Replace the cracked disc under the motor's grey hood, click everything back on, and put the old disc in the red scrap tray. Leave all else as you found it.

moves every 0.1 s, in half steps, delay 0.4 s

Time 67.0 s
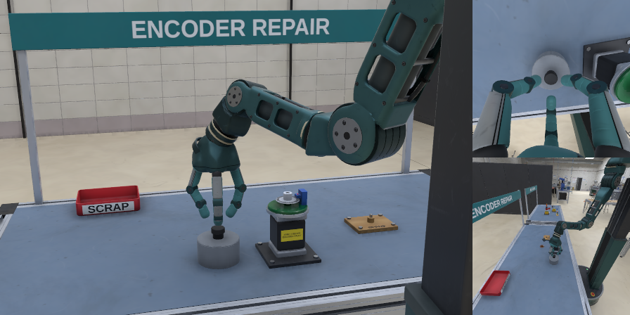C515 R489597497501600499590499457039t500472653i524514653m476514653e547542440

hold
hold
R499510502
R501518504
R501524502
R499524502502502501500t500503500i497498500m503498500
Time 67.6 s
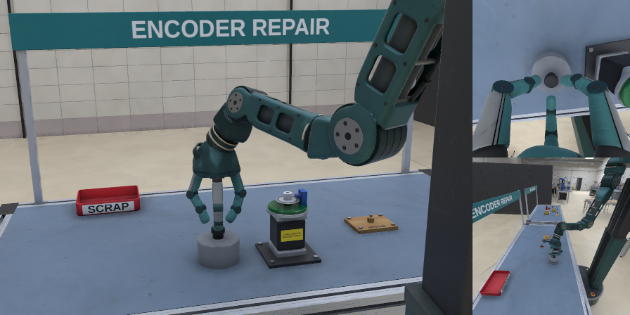C515 R489598497500600500590500457039t500472653i524514653m476514653e548542440

R500522500t500506500i495497500m505497500
R500516500
R500508500t500506500i495497500m505497500
Rt500506500i495497500m505497500
Rt500506500i495497500m505497500
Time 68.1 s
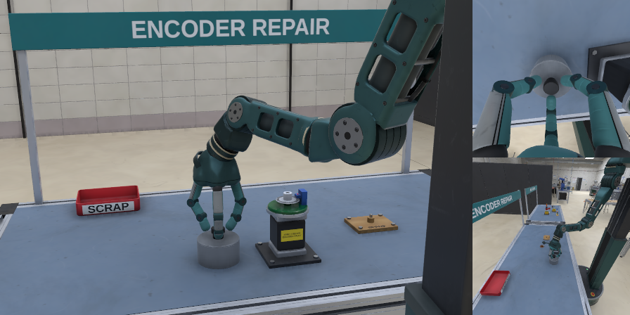C515 R489603498500600500590500456036t500474653i523513653m477513653e548542440

Rt500502499i498499499m502499499
Rt500511494i486492492m514492492
Rt500521488i475485483m526485483
Rt500527484i468482476m532481476
Rt500525485
R500498500i470483478
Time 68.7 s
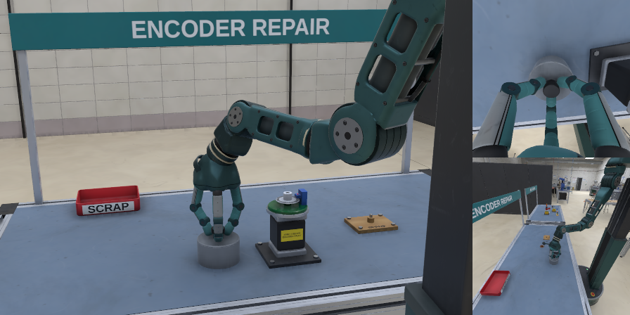C515 R489604498500600500590500456024t500480653i518510653m482510653e548542440

R500488500
R502472501
R506446502500504500500
R510422501500508500500
R520406503500512500500
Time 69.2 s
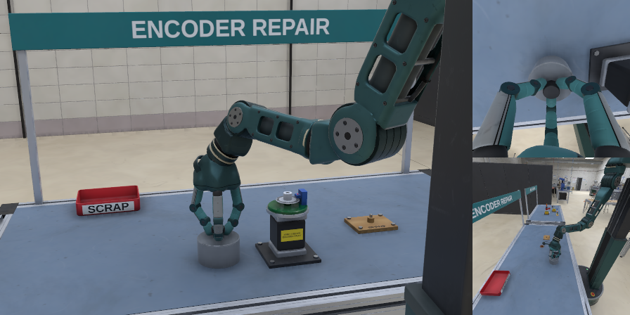C515 R489604497500600500590500456020t500482652i516509652m484509652e548542440

R534400505498514499500
R545400508498516499500
R556406509500516500500
R567414512500516500500
R577424512499516498500
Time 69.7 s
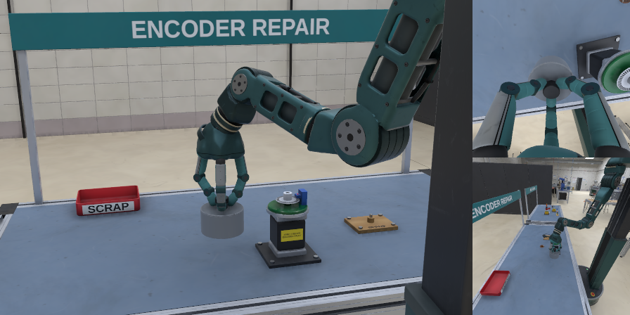C515 R492586498500600501587501450020t500482652i516509652m484509652e549543439

R583440514499514498500
R585460514498514499500
R575488512498510499500
R558512509501508498500
R536532505
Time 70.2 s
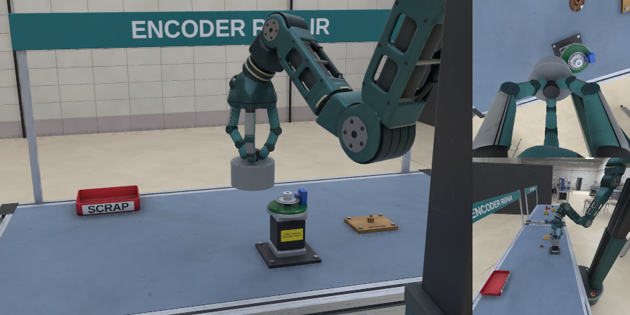C515 R511562501499600501578501437020t500482652i516509652m484509652e553542443

R518538503501504498500
R506532502
R500520500
R500510500
R500504500
